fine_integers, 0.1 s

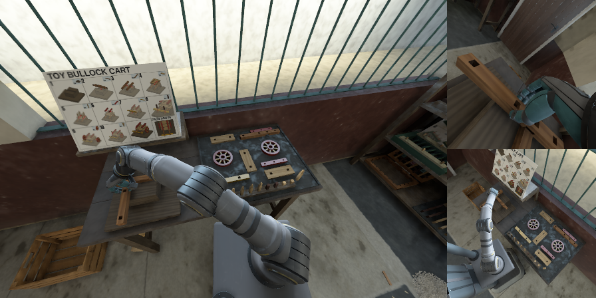R 296 552 876, 4 0 -100, -21 98 -1, 19, tips 13 22 105, 17 54 106, 3 55 105. Base. Camera 17 158 1448, 65 -2 -76, -3 -100 0
29624,55226,87555,-3221,30876,-54,1921,1256,2246,10462,1745,5393,10565,287,5462,10505,0,0,0

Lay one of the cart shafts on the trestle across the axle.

29832,55351,87597,-3235,31033,101,442,1393,3672,10085,1686,4480,10283,316,4989,10328,-4,-4,0
